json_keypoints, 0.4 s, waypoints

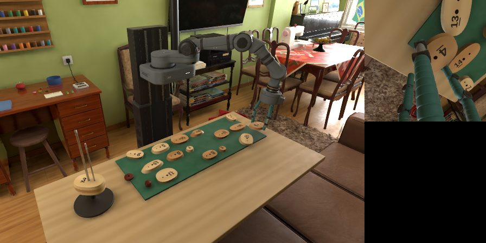R 555 325 861, -7 -12 -99, -8 -99 12, 81. Base. Camera 1219 -712 1526, -70 51 -49, 59 81 -1
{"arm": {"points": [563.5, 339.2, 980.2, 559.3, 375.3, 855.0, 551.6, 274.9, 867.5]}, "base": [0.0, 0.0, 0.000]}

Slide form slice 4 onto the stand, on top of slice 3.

{"arm": {"points": [563.5, 339.2, 980.4, 558.9, 371.1, 855.7, 552.0, 278.9, 867.2]}, "base": [0.0, -15.4, 0.000]}
